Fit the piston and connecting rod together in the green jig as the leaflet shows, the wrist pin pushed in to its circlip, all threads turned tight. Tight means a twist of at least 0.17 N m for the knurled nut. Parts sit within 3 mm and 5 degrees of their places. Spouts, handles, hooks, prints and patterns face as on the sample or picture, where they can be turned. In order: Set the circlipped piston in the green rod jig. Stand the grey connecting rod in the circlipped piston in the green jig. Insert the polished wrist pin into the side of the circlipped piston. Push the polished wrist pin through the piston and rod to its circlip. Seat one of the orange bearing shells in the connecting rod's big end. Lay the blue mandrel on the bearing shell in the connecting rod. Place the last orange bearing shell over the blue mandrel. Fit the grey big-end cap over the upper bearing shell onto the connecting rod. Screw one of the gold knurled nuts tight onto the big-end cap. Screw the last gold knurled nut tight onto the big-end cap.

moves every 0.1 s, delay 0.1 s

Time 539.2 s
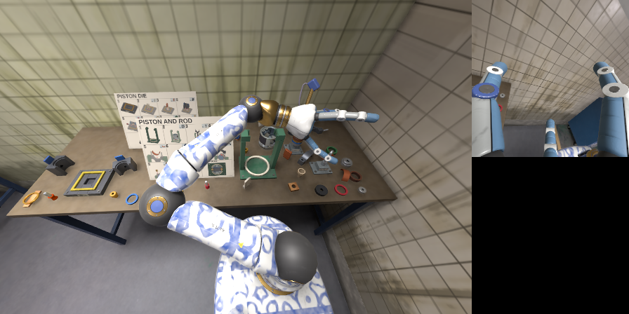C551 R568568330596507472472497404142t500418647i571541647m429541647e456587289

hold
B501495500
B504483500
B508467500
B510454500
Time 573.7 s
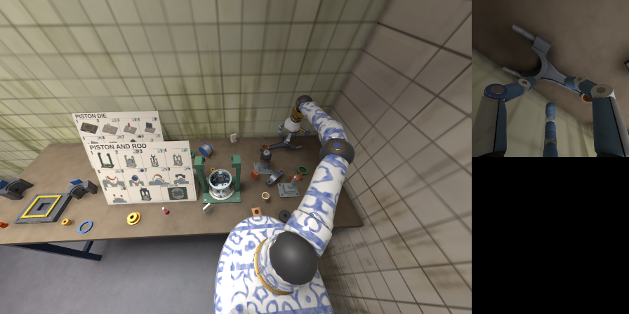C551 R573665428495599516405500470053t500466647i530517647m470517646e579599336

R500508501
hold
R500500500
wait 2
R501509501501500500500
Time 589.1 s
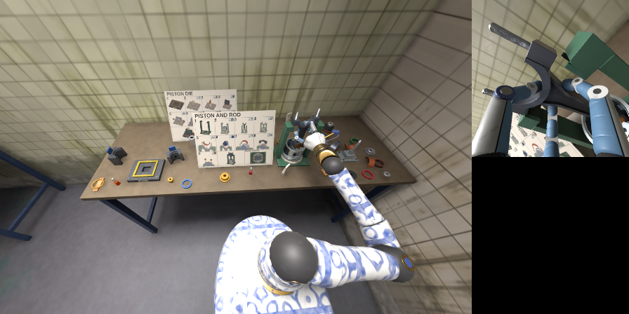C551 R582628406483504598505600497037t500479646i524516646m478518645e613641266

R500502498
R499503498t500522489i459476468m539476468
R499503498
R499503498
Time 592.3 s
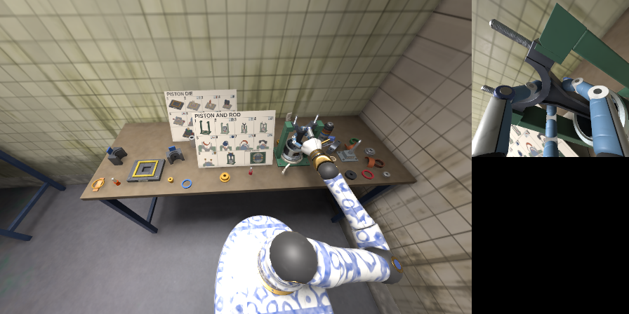C551 R582636406484503599503600497036t500478646i524516645m477516645e611648266

hold
R499498499500499500500
R498496499
hold
R498496499500500500500
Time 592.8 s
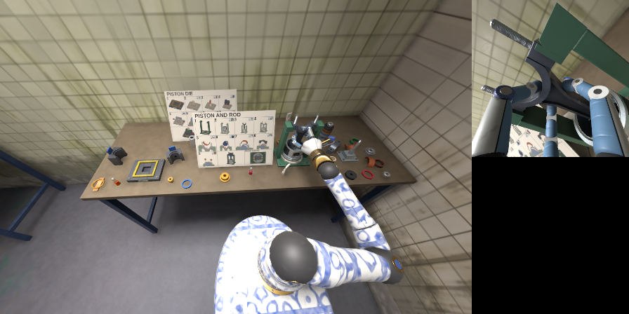C551 R582635406484503599502600497036t500478646i524517645m477516645e611648266

R498498499
R498500499
hold
hold
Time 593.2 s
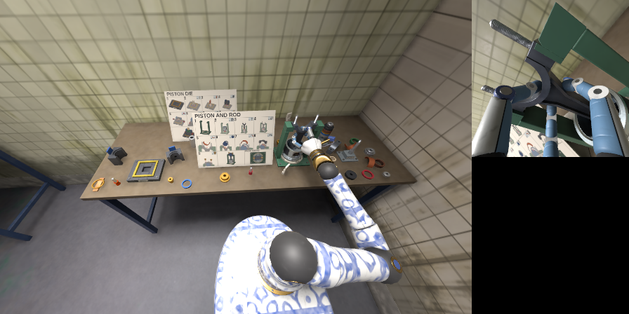C551 R582636406484503599502600497036t500478646i524516645m477516645e610649266

hold
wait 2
R499497499500500500500
hold
R499498499
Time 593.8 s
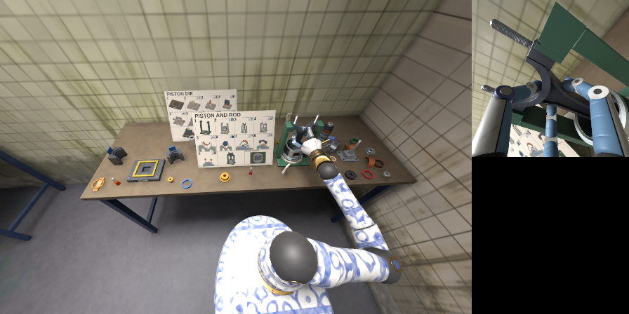C551 R582635406484503599501600497036t500478646i523516645m477516645e610649266

hold
R499497499500500500500
hold
hold
hold
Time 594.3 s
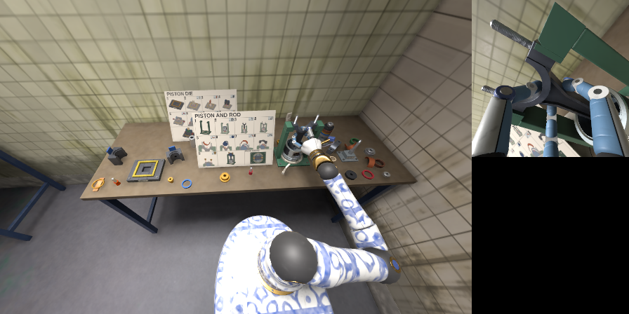C551 R582635406484503599501600497036t500478646i524517645m477516645e610649266

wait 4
R500499499500500500500t500519491i465481478m534481477
Rt500507497i485492494m515492494
Rt500499500i500500501m500500501
Ri501500500m499500500
Rt500498500i501500500m499500500
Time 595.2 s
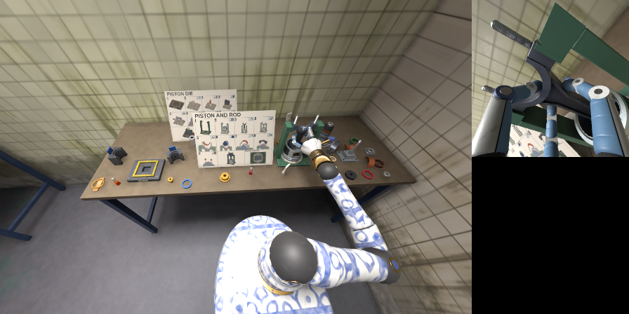C551 R582635406485503599501600497040t500477646i525518647m476518646e610649266

Rt500498500i501500499m499500499
Rt500494500i503501500m497501500
Rt500489500i508502500m492502500
hold
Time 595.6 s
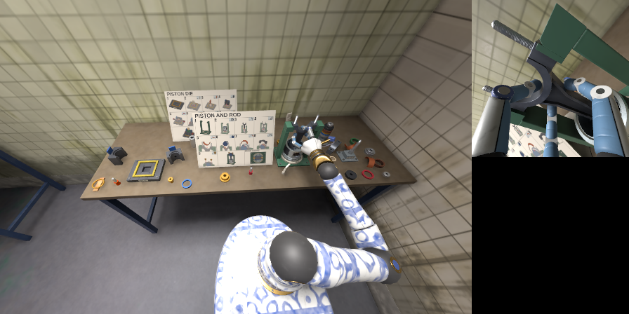C551 R582635406484503599501600497046t500473646i528519646m473519646e610649266

Ri504500500m495500500
Rt500497500i500499500m500499500
Ri498498500
hold
hold
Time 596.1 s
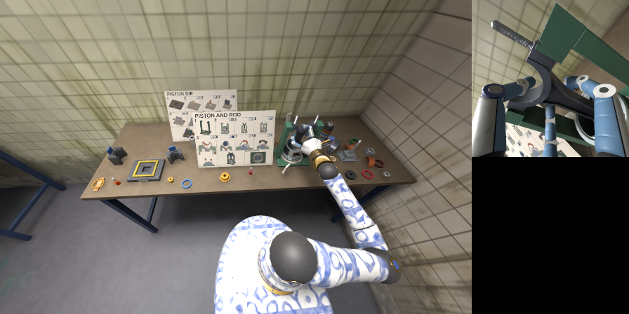C551 R582635406484503599501600497057t500464646i531518646m469519646e610649266

hold
R500501491500499499500
R500502481
R501501471
R502500466
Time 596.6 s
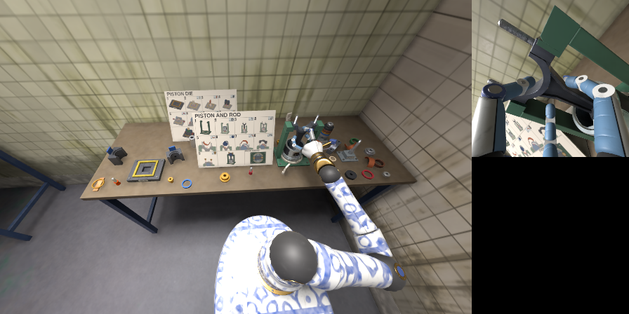C551 R583636399484503599502600497057t500464646i531518646m469519646e610648258

R502499465
R502500469
R501500476
R501499483
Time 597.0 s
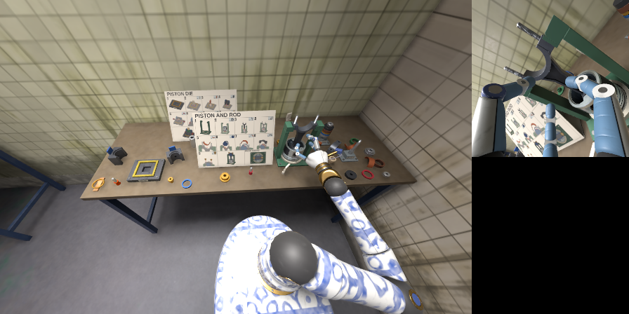C551 R583636386484503599502600497056t500464646i531518646m469519646e609645245

R500499491
hold
hold
hold
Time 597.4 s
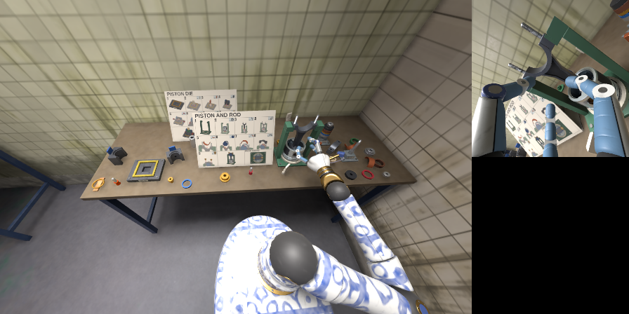C551 R583636383484503599502600497056t500464646i531518646m469519646e608644242

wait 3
R501501501
hold
R500500500
hold
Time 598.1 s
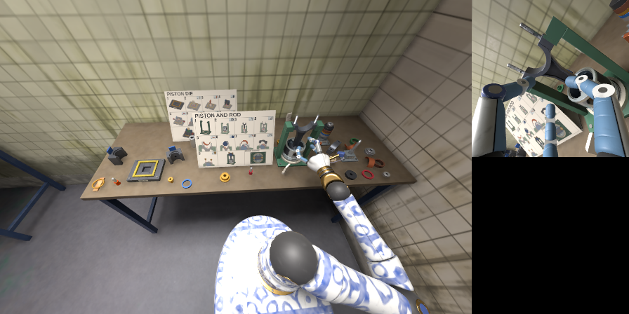C551 R584636383484503599502600497056t500464646i531518646m469519646e609643242

hold
B500501500
B500504500
B500509500
B501514500
B501518500
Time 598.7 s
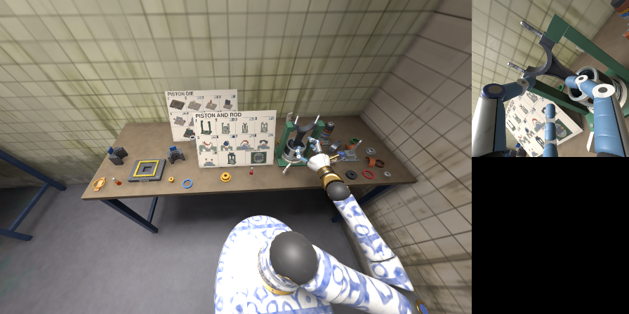C551 R583636383484503599502600497056t500464646i531518646m469519646e607643242

B501522501
B501527501
B501532500
B501536500
